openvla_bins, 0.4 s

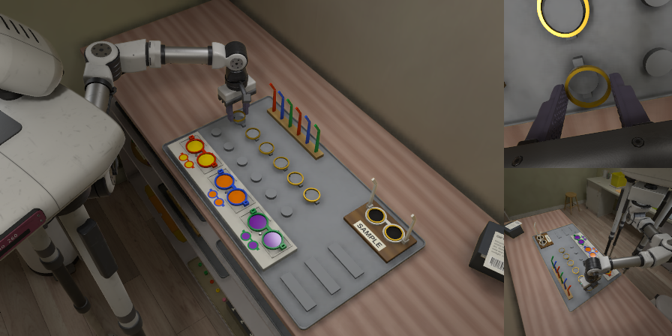R -44 -173 1572, 1 65 76, -83 43 -36, 47. Base. Camera 1134, -1 -65 -76

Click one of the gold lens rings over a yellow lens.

85 150 94 129 128 128 103 128 128 128
